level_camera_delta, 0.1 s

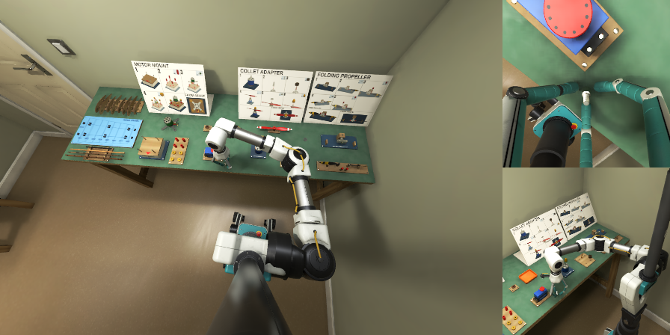R -153 928 377, 0 100 0, 99 0 14, 26, tips 0 -19 200, 17 10 200, -17 10 200. Base. Camera 942, 0 93 36, 100 0 0

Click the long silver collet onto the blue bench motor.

R500499500500500500491t500506500i495497500m505497500 B500500500
